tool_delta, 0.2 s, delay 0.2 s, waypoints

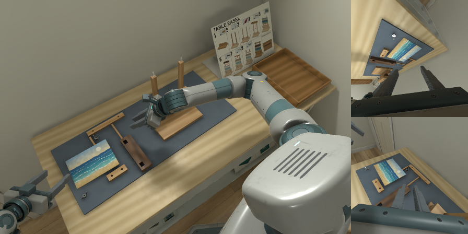R -180 891 584, -68 72 12, 17 -1 99, 26. L -437 865 337, 14 62 77, -98 1 17, 77. Base. Camera 1061, -1 82 57, 100 1 0

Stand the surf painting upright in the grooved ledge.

R500500499499500501500 L500500500500500500500 B500499508
